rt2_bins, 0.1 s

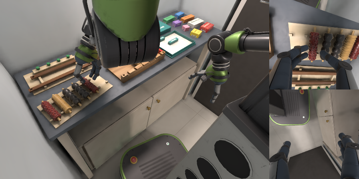R 176 -211 804, 21 2 -98, 97 10 21, 126, tips 0 -75 146, 12 74 147, -12 74 147. L 384 270 864, -6 14 -99, -40 90 15, 31, tips 0 24 145, 12 -23 147, -12 -23 147. Base. Camera -121 314 1350, 57 -31 -76, -43 -90 5

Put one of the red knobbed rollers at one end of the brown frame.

0 128 128 128 128 128 128 0 128 128 128 128 128 128 128 128 128 127 128 123 128 128 128 193 128 128 128 128 128 128 128 128 128 128 128 128
